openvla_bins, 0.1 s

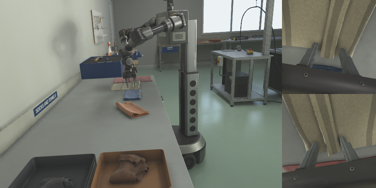R -78 -124 2181, 15 95 27, -99 14 5, 50. L -82 -70 1991, 15 95 27, 99 -14 -5, 50. Base. Camera 1321, -5 -96 -27

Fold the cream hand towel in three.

123 129 128 128 127 131 116 123 128 128 128 127 131 116 128 128 128
